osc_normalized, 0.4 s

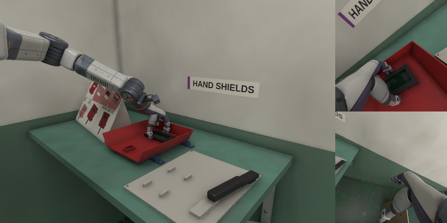R 541 -326 350, 0 0 -100, 100 0 0, 96, tips 15 -12 123, 21 106 124, 4 106 125, -13 107 122, -28 104 102. L 591 394 31, 1 -3 -100, -93 -36 0, 71, tips 14 -3 124, 24 -89 125, 6 -89 125, -10 -41 60, -21 -40 55. Base. Camera 250 -384 363, 43 86 -27, 89 -45 -1

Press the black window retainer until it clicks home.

[0.000, 0.000, 0.000, 0.000, 0.000, 0.000, -1.00, 0.000, 0.000, 0.000, 0.000, 0.000, 0.000, 0.000, 0.000, 0.000, 0.000, 0.000, 0.000, 0.000, 0.000, 0.000, -0.005, -0.049, 0.071, 0.040, 0.018, -0.012, -0.50, 0.000, 0.000, 0.000, 0.000, 0.000, 0.000, 0.000, 0.000, 0.000, 0.000, 0.015, 0.026, -0.002, -0.006, 0.012, 0.000, 0.000, 0.000]
